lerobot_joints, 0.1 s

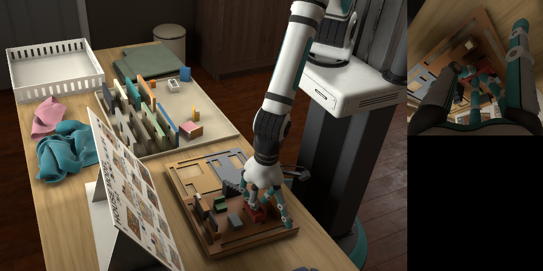R joints -38 38 109 0 33 39, 454 312 76, 0 0 -100, 100 -2 0, 8, tips 0 -11 144, 97 -31 142, 8 11 145, -7 10 145, -90 -29 145. Torso joints 683. Base. Camera 920 954 867, -34 -73 -60, -92 40 3
{"j1.pos": -38.3, "j2.pos": 37.7, "j3.pos": 109.2, "j4.pos": 0.2, "j5.pos": 32.9, "j6.pos": 39.1, "grip.pos": 5, "thumb_x.pos": 0.0, "thumb_y.pos": -10.6, "thumb_z.pos": 144.0, "index_x.pos": 97.1, "index_y.pos": -31.4, "index_z.pos": 141.9, "middle_x.pos": 7.6, "middle_y.pos": 10.7, "middle_z.pos": 144.7, "ring_x.pos": -7.0, "ring_y.pos": 10.5, "ring_z.pos": 144.6, "little_x.pos": -89.6, "little_y.pos": -29.1, "little_z.pos": 145.0, "t1.pos": 682.9, "forward.pos": 0.0, "left.pos": 0.0, "turn_left.pos": 0.0}

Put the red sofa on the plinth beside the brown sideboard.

{"j1.pos": -38.3, "j2.pos": 37.8, "j3.pos": 109.4, "j4.pos": 0.0, "j5.pos": 32.2, "j6.pos": 39.4, "grip.pos": 0, "thumb_x.pos": 0.0, "thumb_y.pos": -5.6, "thumb_z.pos": 141.0, "index_x.pos": 99.8, "index_y.pos": -32.2, "index_z.pos": 140.3, "middle_x.pos": 5.4, "middle_y.pos": 6.8, "middle_z.pos": 142.5, "ring_x.pos": -4.4, "ring_y.pos": 6.4, "ring_z.pos": 142.2, "little_x.pos": -89.8, "little_y.pos": -29.6, "little_z.pos": 144.9, "t1.pos": 682.9, "forward.pos": 0.0, "left.pos": -0.1, "turn_left.pos": 0.0}
